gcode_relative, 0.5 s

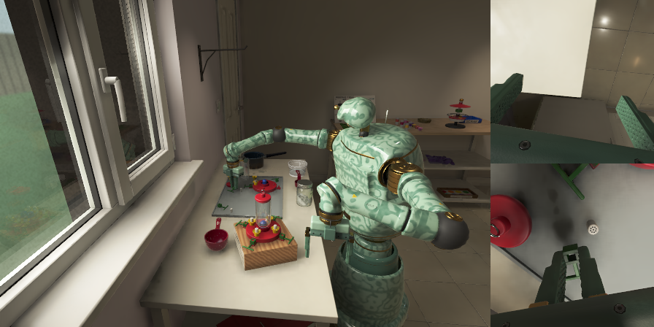R 639 -360 845, 0 1 -100, -65 76 0, 16. L 461 380 934, 6 11 -99, -90 44 0, 110. Base. Camera 826 1015 1525, -17 -91 -37, -98 20 -4

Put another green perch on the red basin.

T1 G91 G1 X-66.9 Y83.4 Z28.7 A-0.1 B-0.1 C38.2 S9.0
T2 G91 G1 X0.1 Y0.3 Z0.0
